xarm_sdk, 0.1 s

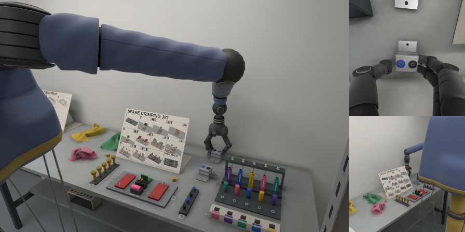R 847 -516 855, 0 0 -100, 12 99 0, 49, tips 0 -36 176, 15 35 178, -15 35 178. Base. Camera -276 -783 1543, 83 40 -38, 42 -91 -3
arm.set_servo_cartesian([846.6, -515.7, 855.0, 179.9, 0.1, 173.3])
arm.set_gripper_position(272)
arm.move_thumb(0.0, -36.4, 176.0)
arm.move_index(15.2, 34.8, 177.9)
arm.move_middle(-15.2, 34.9, 178.1)
base.move(0.0, 0.0, 0.0)

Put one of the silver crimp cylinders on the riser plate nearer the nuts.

arm.set_servo_cartesian([833.0, -511.7, 884.7, 179.8, 0.1, 178.4])
arm.set_gripper_position(188)
arm.move_thumb(0.0, -8.7, 167.2)
arm.move_index(15.2, 12.8, 171.8)
arm.move_middle(-15.2, 12.9, 172.1)
